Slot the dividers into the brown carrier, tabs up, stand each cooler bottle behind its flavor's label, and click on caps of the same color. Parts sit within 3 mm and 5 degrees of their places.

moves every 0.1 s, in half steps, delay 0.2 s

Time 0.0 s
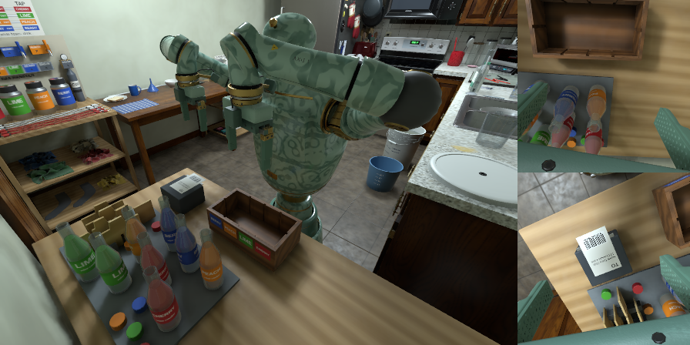C533 R447575440500600500565500424110e420526507 L494566368500600500565500424110e561527348

hold
B500499502
B499498508
B497496517
R501498502 B495494525
B494492533
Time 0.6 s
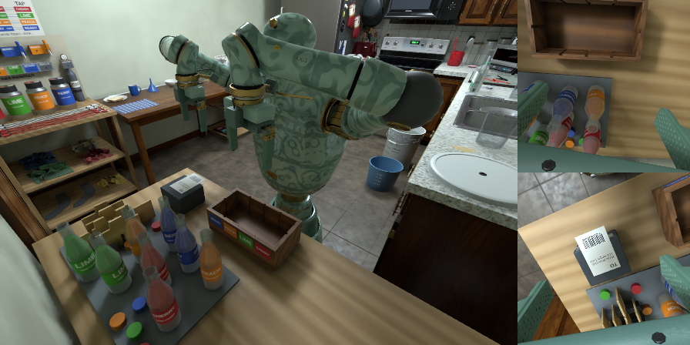C533 R448575439500600500567500426110e419526505 L496566368500600500567500426110e564527350

L501498502 B493491541
L501498502 B492489549
B491487556
B490485562
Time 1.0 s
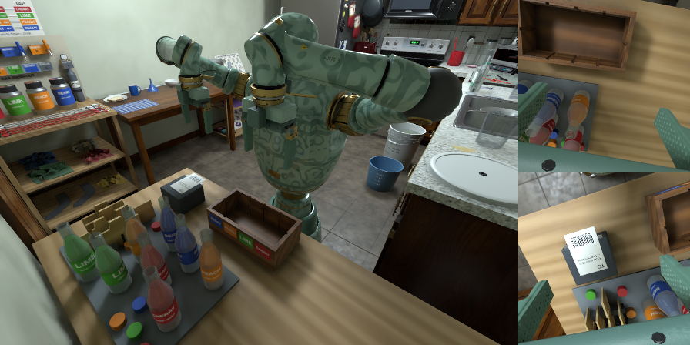C533 R452575434500600500574500433110e417526499 L507566368500600500574500432110e574527355

B489483568
R501500502 B488482572
B488481576
B488481579
